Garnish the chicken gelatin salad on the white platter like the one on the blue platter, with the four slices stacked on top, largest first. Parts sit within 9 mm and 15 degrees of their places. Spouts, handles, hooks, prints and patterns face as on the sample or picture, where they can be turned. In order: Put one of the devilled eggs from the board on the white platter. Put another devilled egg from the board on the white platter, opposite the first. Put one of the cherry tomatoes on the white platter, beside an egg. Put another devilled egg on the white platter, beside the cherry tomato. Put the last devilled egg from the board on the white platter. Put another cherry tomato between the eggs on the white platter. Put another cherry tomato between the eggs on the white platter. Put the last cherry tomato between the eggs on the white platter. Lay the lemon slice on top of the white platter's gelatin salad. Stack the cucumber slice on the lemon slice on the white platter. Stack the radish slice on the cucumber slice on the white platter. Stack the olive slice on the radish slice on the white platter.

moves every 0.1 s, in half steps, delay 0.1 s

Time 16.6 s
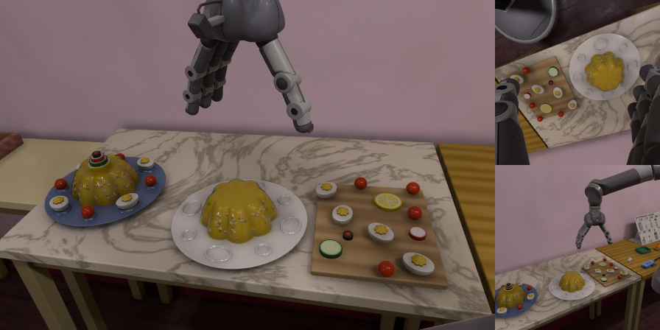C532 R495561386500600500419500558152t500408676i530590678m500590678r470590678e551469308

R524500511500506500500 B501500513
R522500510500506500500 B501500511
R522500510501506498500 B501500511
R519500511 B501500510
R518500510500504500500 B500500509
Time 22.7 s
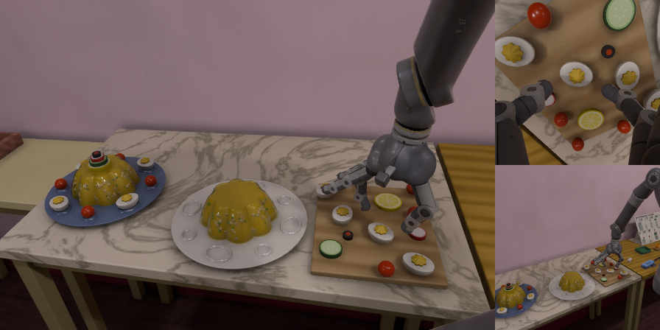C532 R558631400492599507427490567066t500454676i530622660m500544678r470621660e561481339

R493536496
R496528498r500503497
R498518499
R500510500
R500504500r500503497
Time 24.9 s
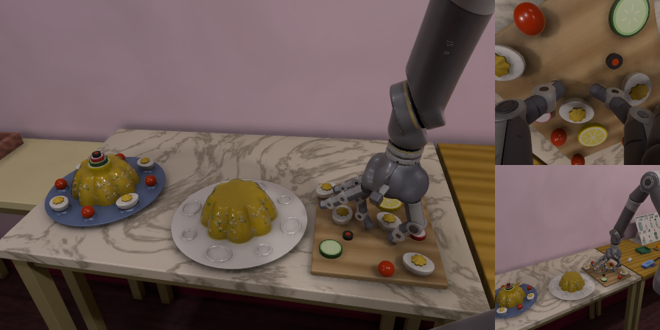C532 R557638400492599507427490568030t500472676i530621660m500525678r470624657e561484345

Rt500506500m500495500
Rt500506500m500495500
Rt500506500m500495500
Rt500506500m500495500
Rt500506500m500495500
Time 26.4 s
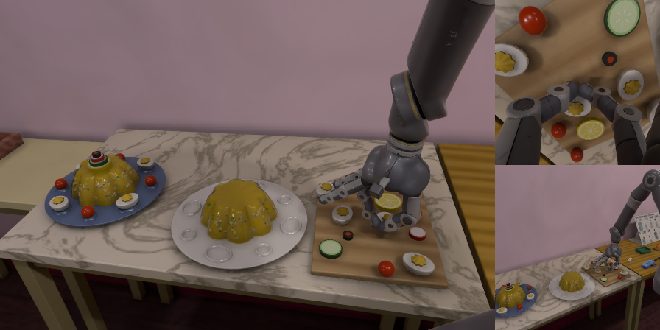C532 R555631400492599507426489567000t500490676i530619662m500510678r470621661e560480339

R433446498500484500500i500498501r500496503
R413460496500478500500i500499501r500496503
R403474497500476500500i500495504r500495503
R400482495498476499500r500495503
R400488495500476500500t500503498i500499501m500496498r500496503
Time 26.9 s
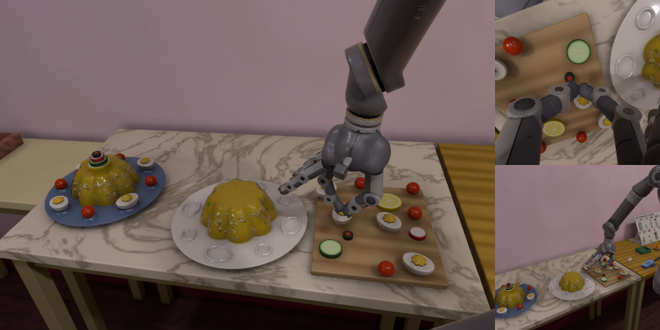C532 R532620398491599505414490551000t500490676i530614666m500510678r470613666e552477331

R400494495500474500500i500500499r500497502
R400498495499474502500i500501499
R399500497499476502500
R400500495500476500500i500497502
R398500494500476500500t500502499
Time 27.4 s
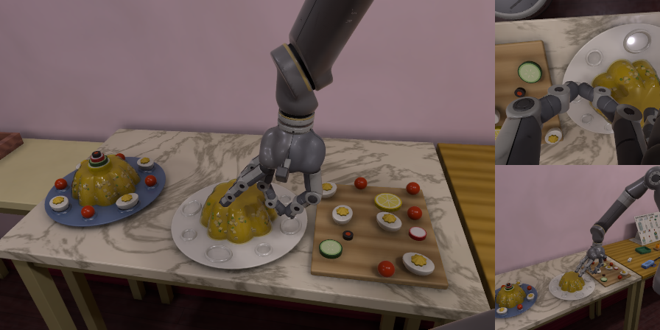C532 R504619397491600503405490528000t500490676i530614666m500510678r470610668e543480334

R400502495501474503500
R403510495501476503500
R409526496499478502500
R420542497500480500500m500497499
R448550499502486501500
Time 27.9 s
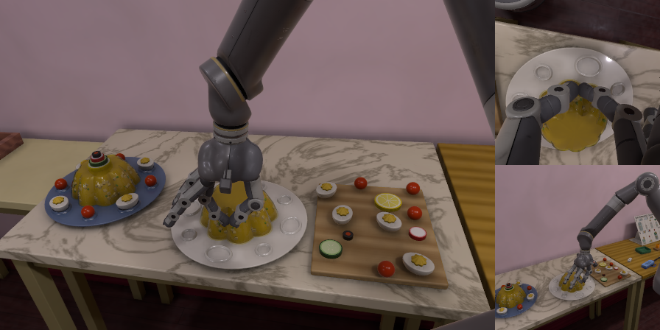C532 R479623396490600500401490508000t500490676i530611668m500510678r470610668e534485340

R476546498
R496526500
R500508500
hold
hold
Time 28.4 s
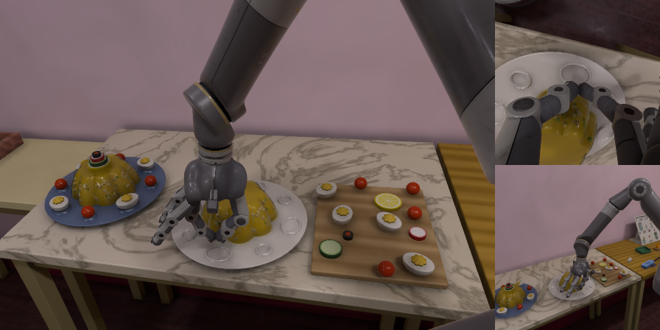C532 R474631395490599501401490504000t500490676i530611668m500510678r470610668e528491345

R504482500t500501499
R512468502500504500500t500492500i500503498m500507500r500504497
R541464504498514499500t500475501i500509493m500524501r500510493
R573470508498524499500t500469501i500513490m500534501r500512491
R590478510499532497500t500469500i500511491m500529500r500510492
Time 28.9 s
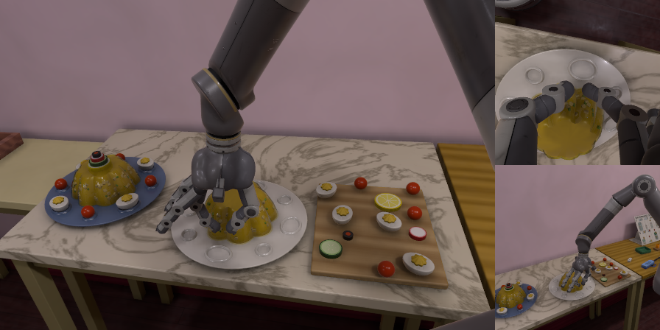C532 R483624396490599501402490514032t500473677i530618662m500528679r470618662e534486341

R597484510499534497500r500507495
R595490509499534497500
R597494510499536497500e522484480
R597494510499536497500t500499500
R594496511499534497500
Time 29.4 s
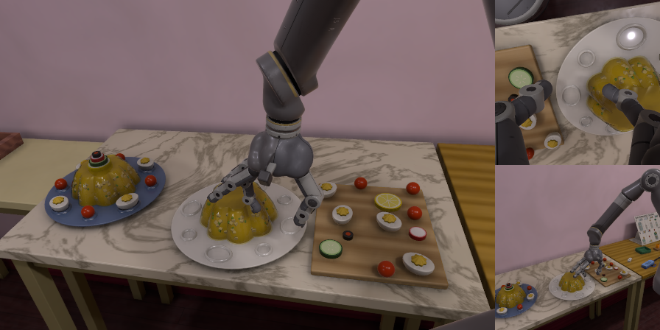C532 R510621399493600504412492547069t500453676i530625657m500545678r470624657e542480335

R598500513497534496500m500499500
R598500513497534496500
R597502510499534497500
R595504509499534497500
R597508510496534498500
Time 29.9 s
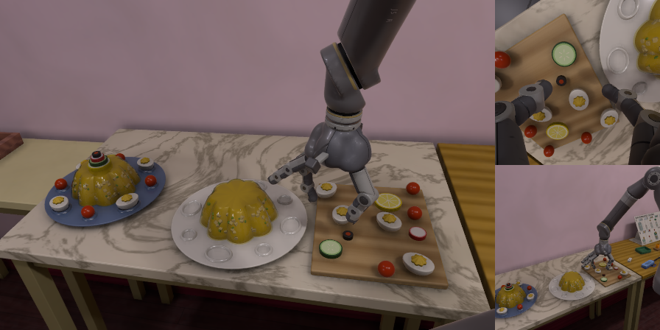C532 R537622402496600505432494573068t500453676i530625657m500545678r470624657e549479335

R596510512496534498500
R596514512499534497500
R591518509499532497500
R571524507498526499500
R549530506498518499500
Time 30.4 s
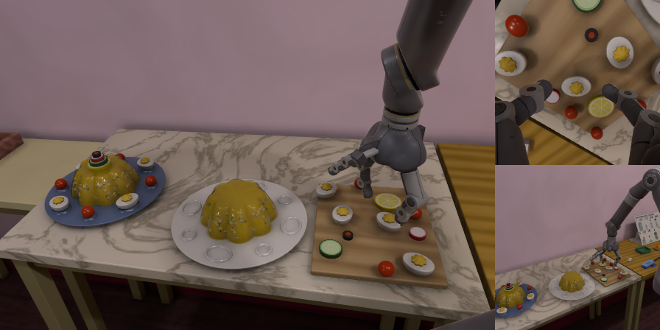C532 R562627405498600503458496591068t500453676i530625657m500545678r470624657e556482340

R523520504501508498500
R504506500
hold
hold
R498496504
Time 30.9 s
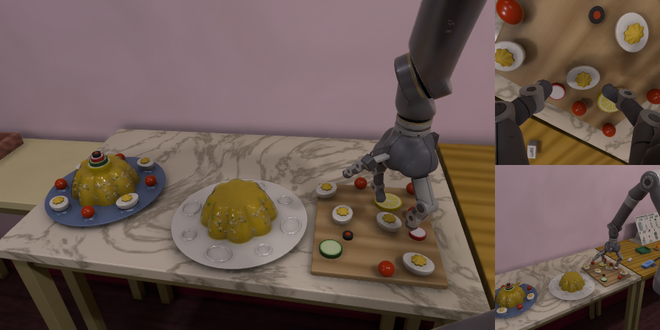C532 R565629406498600503461496592068t500453676i530625657m500545678r470624657e557483343

R496494507
R494498511
R493504512
R495504509
hold
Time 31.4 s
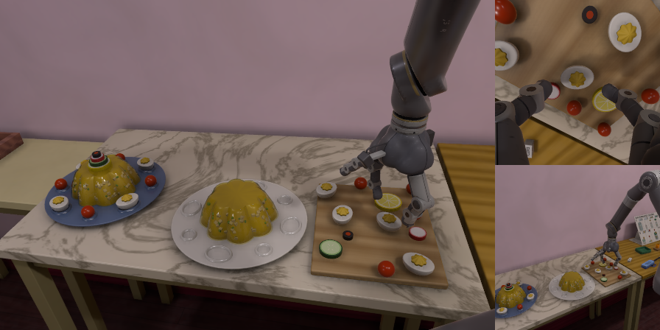C532 R564629408499600503461496592068t500453676i530625657m500545678r470624657e556483343

hold
R500516500
R500532500
R500536500
R498530499
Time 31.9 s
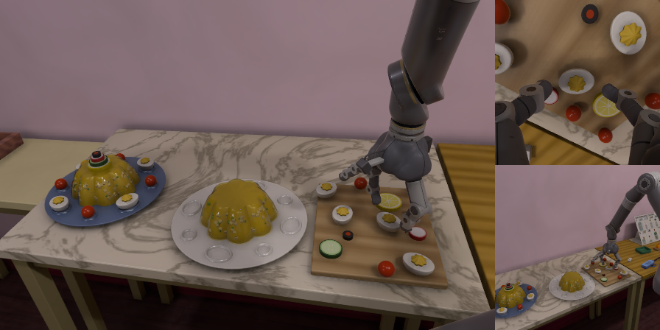C532 R564635408499600503461497592068t500453676i530625657m500545678r470624657e556486347

R498522499
R500514500
hold
R501502498
R501500498
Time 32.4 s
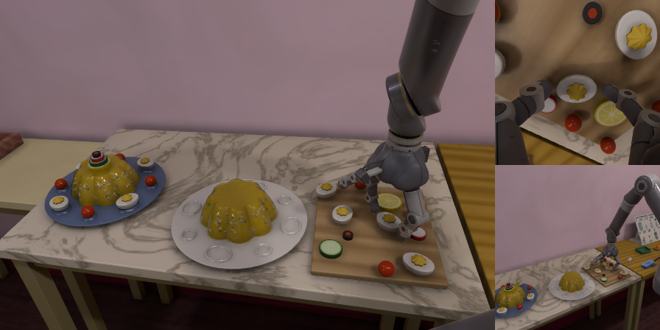C532 R564638408499600503461496592068t500453676i530625657m500545678r470624657e556488350

hold
Rt500504500m500496500
Rt500505500m500495500
Rt500505500m500495500
Rt500505500m500495500
Rt500505500m500495500
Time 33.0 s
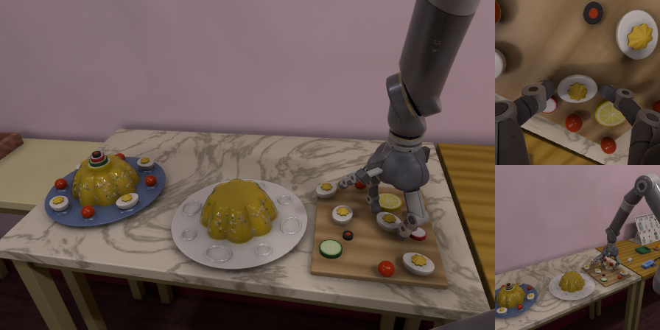C532 R564638408499600503461496592060t500457676i530625657m500540678r470624657e556488350

Rt500505500m500494500
Rt500506500m500494500
Rt500502499m500497499
R500498500t500503499i500495504m500495498r500495504
R500482500i500493506r500493506
R497462501t500504499i500493506m500494499r500493506
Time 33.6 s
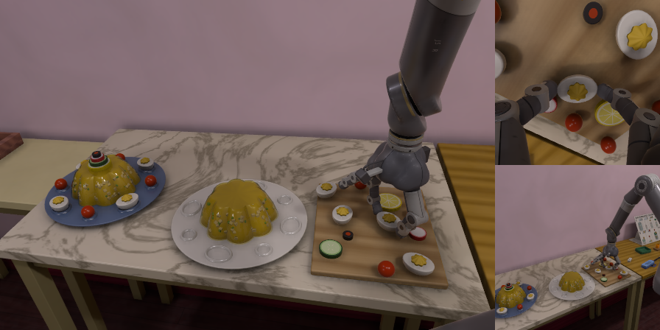C532 R564638408499600503461496592052t500461676i530622659m500536678r470622659e556488350

R483442498500496500500i500493505r500493505
R463430493500492500500i500493505r500493505
R437436491498486499500
R417450489498482499500i500496503r500496503
R407464490500478500500
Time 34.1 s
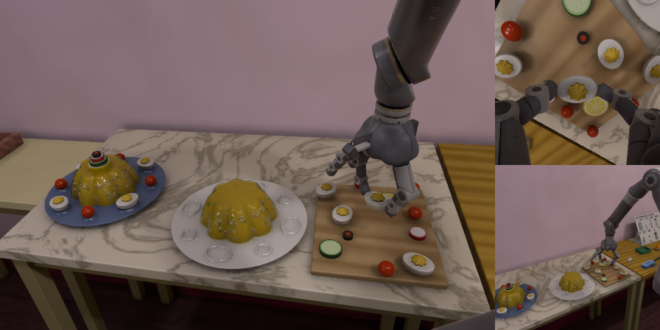C532 R553621406499600503453496588052t500461676i530613666m500536678r470613666e553480338

R404474488500478500500
R402482487499478502500
R399488486499476502500
R400496486500476500500
R400498486500478500500
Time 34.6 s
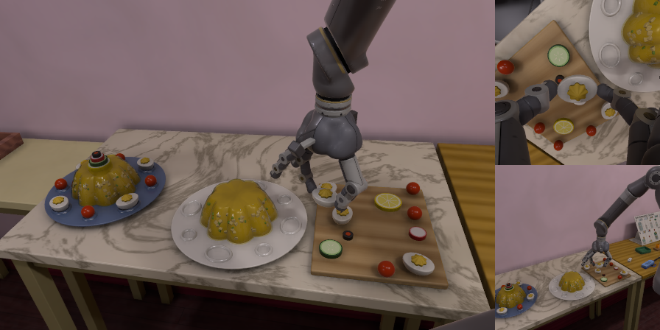C532 R523616402498600503433496574052t500461676i530611668m500536678r470611668e544478332

R398500487499478502500
R399500486499478502500
R400500486500476500500
R400500486500476500500
R400508486499478502500e456518510
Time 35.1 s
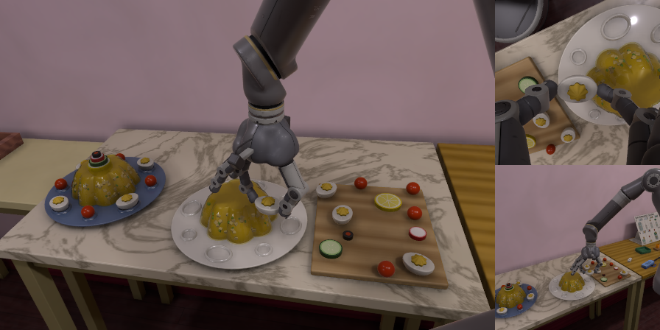C532 R495616398498600502418497558052t500461676i530611668m500536678r470611668e534481333

R405520487501478503500
R417540489502480501500
R433558493500486500500
R459562496499492502500
R481552497501496503500
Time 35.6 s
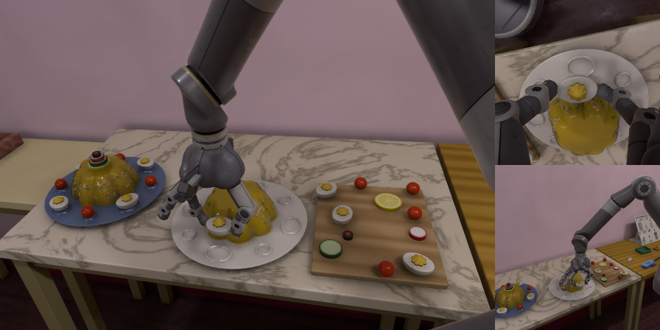C532 R475626396498600501411497545052t500461676i530611668m500537678r470611668e523488338

R496526498
R503508499
R502500501
hold
R502500501
R500510500
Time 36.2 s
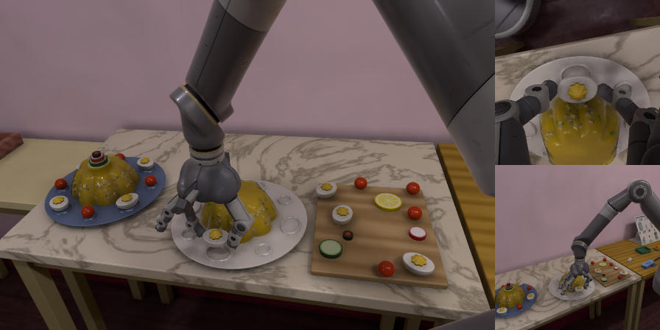C532 R474632395496600502410496544052t500461676i530611668m500536678r470611668e521492342

R500522500
R500526500
R500524500
R500518500
R500510500
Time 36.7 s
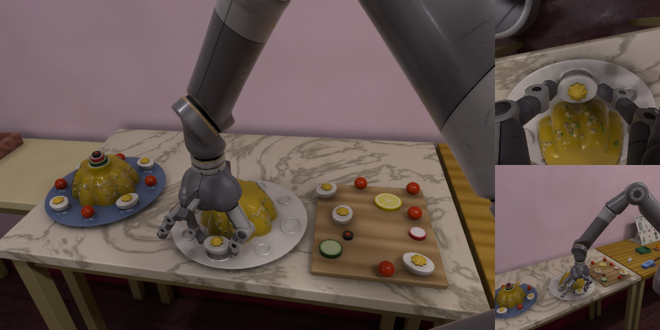C532 R474637395497600501410496544052t500461676i530611668m500536678r470611668e519495344

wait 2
R500500500
hold
Rt500503499m500496499
Rt500501500m500499500
Rt500499500m500501500
Rt500498500m500502500
Rt500496500m500503500
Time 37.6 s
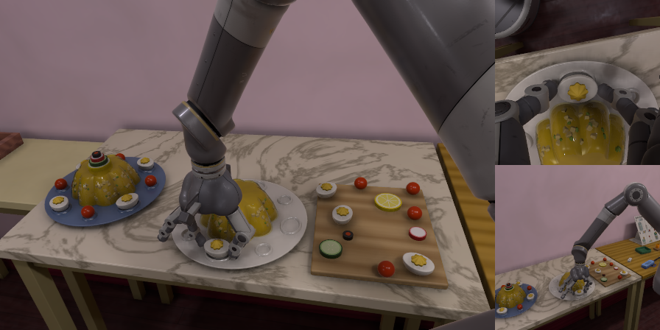C532 R473638395496600502410496544055t500460676i530611668m500538678r470611668e518495345

Rt500495500m500504500
Rt500494500i500507495m500505500r500507495
Ri500510493r500510493
Ri500511492m500503500r500511492
Ri500508494r500508494
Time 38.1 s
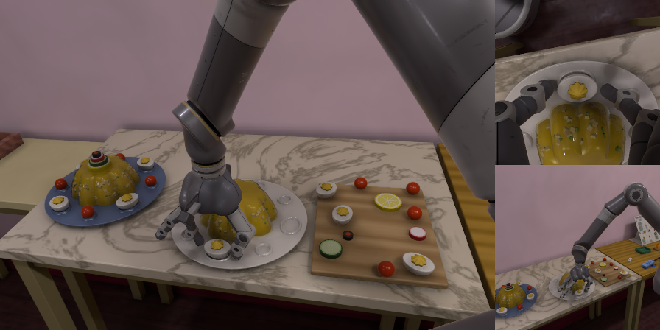C532 R473638395496600502410496544065t500455676i530618662m500543678r470618663e518495344

Rr500504496
Ri500502498r500502498
R500496500r500503497
R500482500i500502498r500503497
R504466500i500503497r500505496
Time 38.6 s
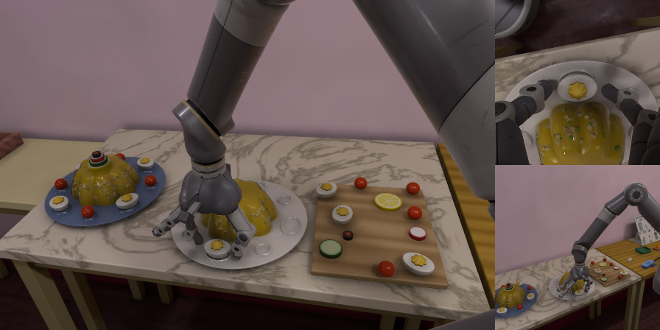C532 R473637395496600502410496544067t500454676i530622659m500544678r470621660e519494344

R520450497
R539440492500502500500r500504496
R564448487498506499500r500501499
R584464484498508499500i500504496
R594482483498508499500
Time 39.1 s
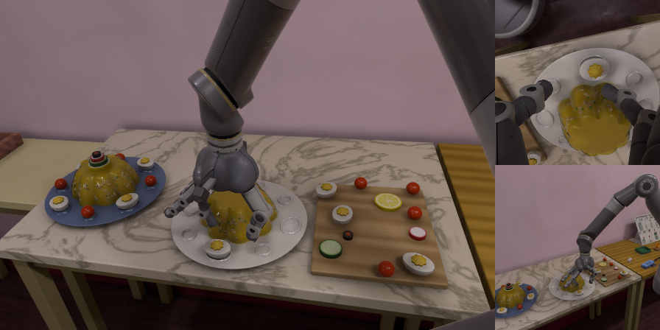C532 R487624393496600502412496547067t500454676i530622659m500544678r470625657e530484336

R596492482501508498500
R594496483501510498500
R594498483498510499500
R596500482498508499500
R598500483498508499500
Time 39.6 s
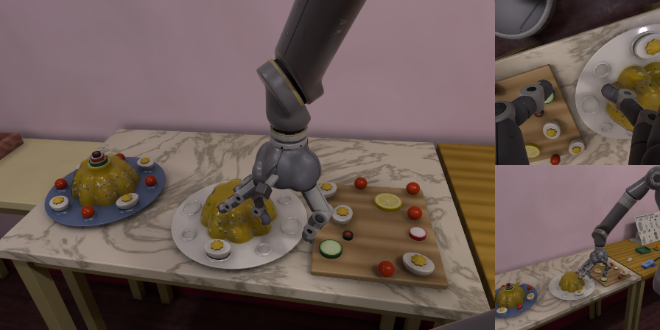C532 R514622388497600502416496554067t500454676i530622659m500544678r470625657e542477329

R596500482498510499500
R596500482501510498500
R596502482501508498500
R595504481498508499500
R594506483498510499500
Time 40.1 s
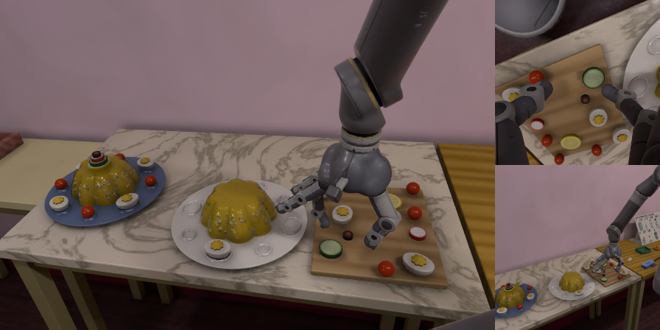C532 R541623383497600502421496561067t500454676i530622659m500544678r470625657e553474324

R595508484501510498500
R595512481501508498500
R589516483498508499500
R570524488498506499500
R547528494500504500500
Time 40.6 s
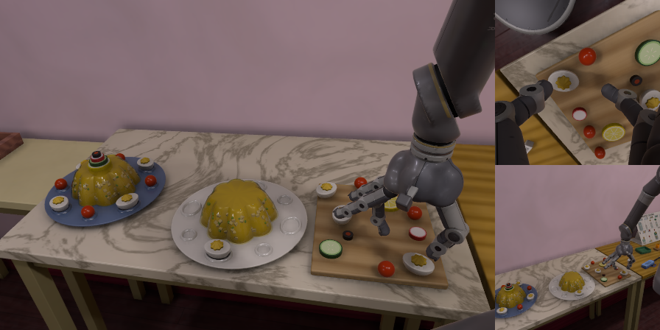C532 R565627379497600502426496567067t500454676i530622659m500544678r470625657e561474325

R523518495501502498500
hold
R498500499
hold
R500504500
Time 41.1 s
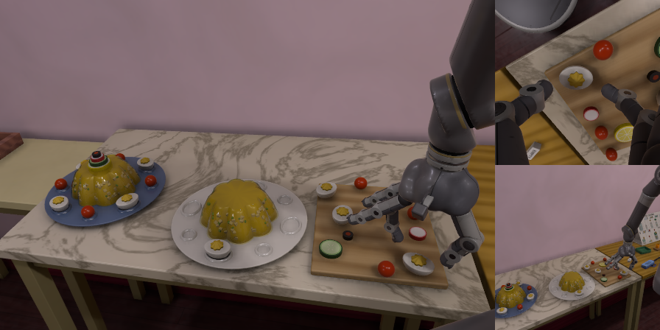C532 R568629378497600503427496568067t500454676i530622659m500544678r470625657e562475327

R500516500
R500528500
R500532500
R500530500
R500522500
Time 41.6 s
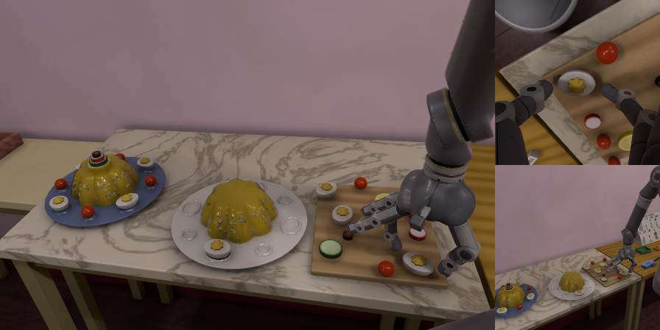C532 R568635378497600502427496568067t500454676i530622659m500544678r470625657e563477333

R500514500500500500500
hold
R500502500
hold
R500500500
Rt500504500i500503498m500496500
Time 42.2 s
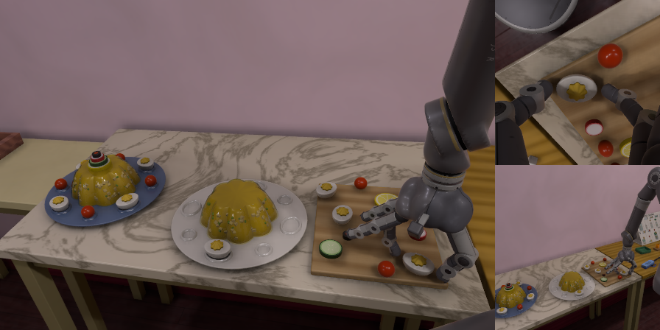C532 R568638378497600502427497568067t500454676i530622659m500544678r470625657e563479336

Rt500505500m500495500
Rm500495500
Rt500505500m500495500
Rt500505500m500495500
Rt500505500m500495500
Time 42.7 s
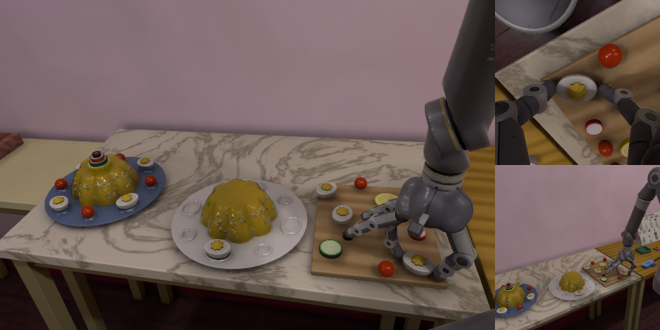C532 R568638378497600502427496568054t500460676i530625657m500538678r470625657e563479336

Rt500501500m500499500
Rt500502500i500497503m500495499r500497502
R500496500i500493506r500494505
R500482500t500503499i500493506m500494498r500493506
R497462501i500493505m500495499r500493505
R486442513500498500500t500504499i500494504r500492506
R470432529500496500500i500494504
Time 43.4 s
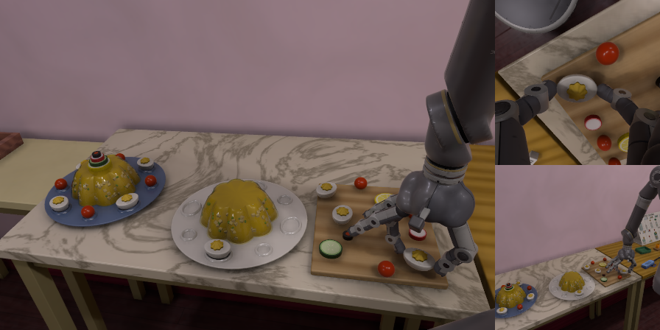C532 R568634378497600503427496568053t500460676i530618663m500536678r470618663e563477332

R453438549498492499500
R440452563498490499500i500497502r500497502
R432468570500490500500
R429476571499490502500
R428482573499488502500
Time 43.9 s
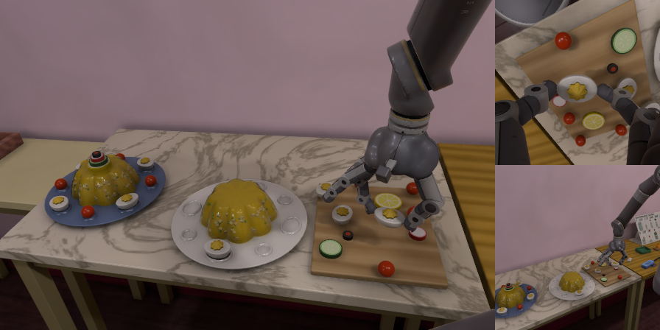C532 R552618394498600502421497562053t500460676i530611667m500537678r470611667e555475329

R430488573502488501500
R428492573502488501500e467524544
R428496573500490500500e465530547
R427500574500490500500
R427500574502488501500
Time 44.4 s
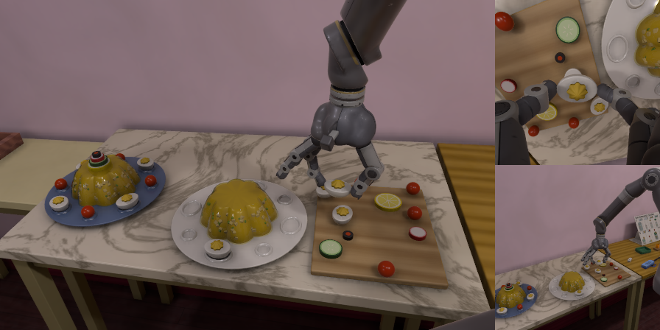C532 R532616414498600501415498553053t500460676i530611667m500537678r470611668e547483342

R427498574502488501500
R428500573502488501500
R428502573502488501500
R430502573502488501500
R428508573502490501500
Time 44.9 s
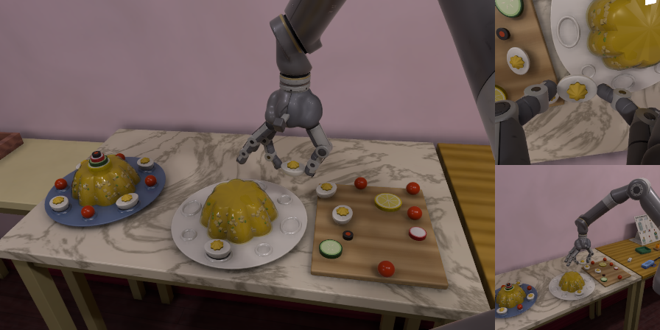C532 R512616435498600500410498543053t500460676i530611667m500537678r470611668e538496356

R430520569502490501500
R438542564502490501500
R450558555502492501500
R470560534502494501500
R488552514
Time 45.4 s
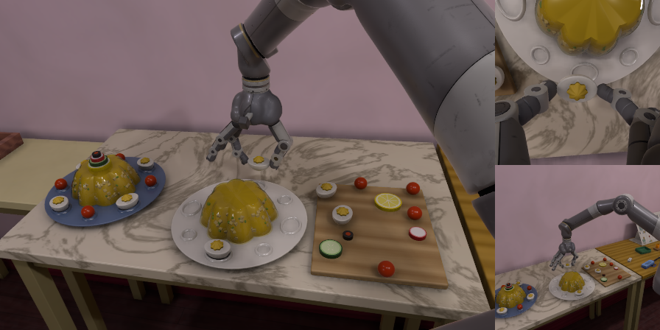C532 R495626452498600500406498534053t500460676i530611667m500537678r470611668e529517369

R498528504
hold
hold
R502500501502500501500
hold
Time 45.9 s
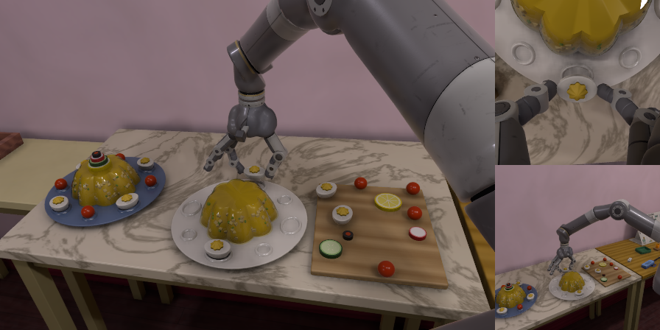C532 R494632453497600501406497534053t500460676i530611667m500537678r470611668e529519370

R500506500
R500516500
R500526500
R500526500
R500522500
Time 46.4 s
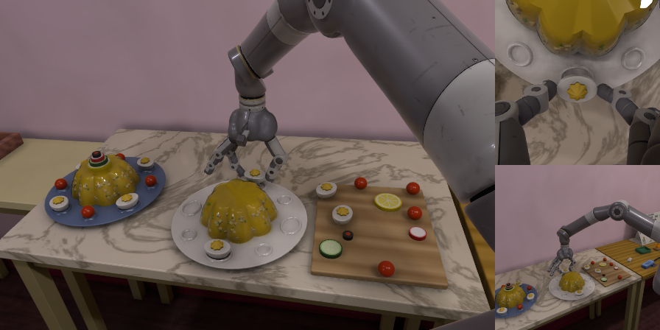C532 R494636453497600501406497534053t500460676i530611667m500537678r470611668e529521371

R500514500
R500508500
hold
hold
hold
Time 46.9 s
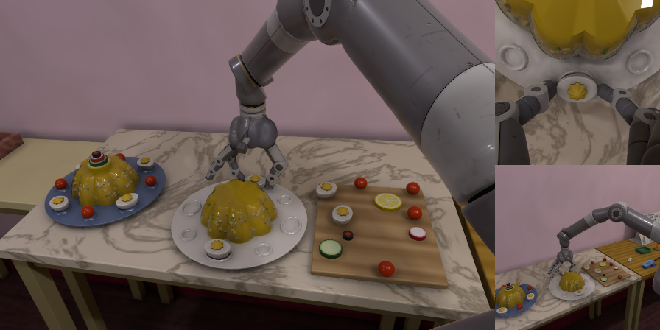C532 R494639453497600501406497534054t500460676i530611667m500537678r470611668e529522372

Rt500502500m500498500
Rt500501500m500499500
Rt500498500m500501500
Rt500497500m500503500
Rt500495500m500504500
Rt500494500i500504498m500506500r500504497
Rt500496500i500508494r500509494
Ri500510493r500511492
Ri500508493r500509493
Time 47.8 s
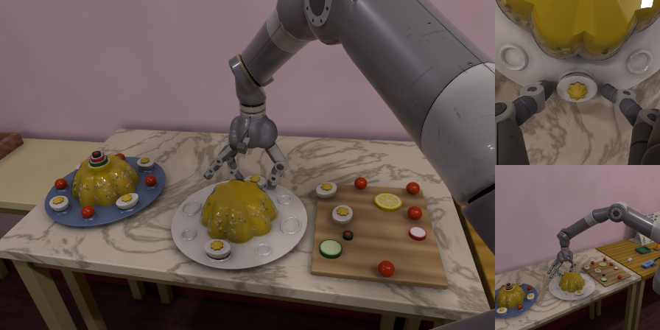C532 R494639453497600501406497534066t500454676i530618662m500543678r470619662e529522372

Ri500506495
Rr500503497
R500498500i500505496r500502498
R500488500
R500474500
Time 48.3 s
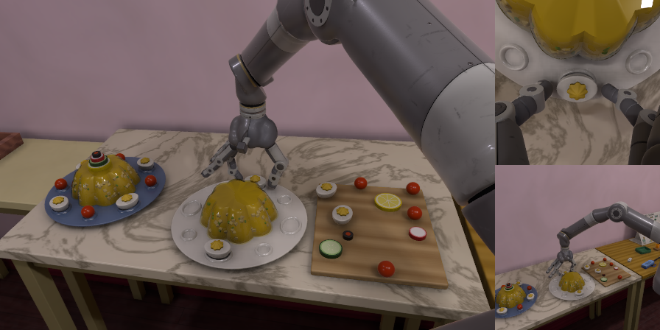C532 R494638453497600501406497534066t500454676i530624658m500544678r470624657e529522372

R513462498i500501499
R534450496500502500500
R559452491
R579464489500504500500
R592480486
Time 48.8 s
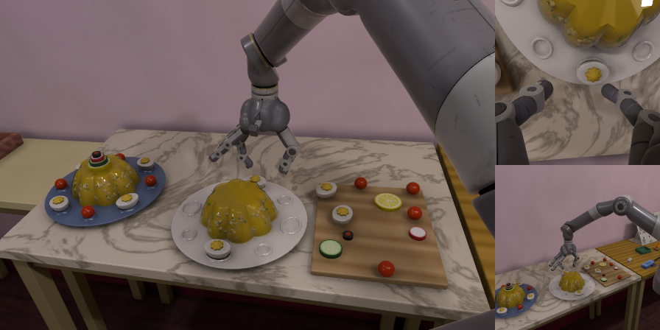C532 R506626452497600502407496535066t500454676i530625657m500544678r470624657e536511368

R596488487497504501500
R596494487498504499500
R596498487500504500500
R596500487500504500500
R598502488498504499500
